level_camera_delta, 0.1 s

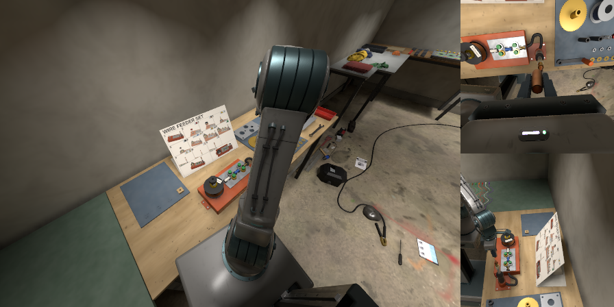R 161 438 581, 0 100 0, 73 0 68, 22. Base. Camera 765, 0 73 68, 100 0 0

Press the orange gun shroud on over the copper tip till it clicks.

R510505502500499500487 B500500500
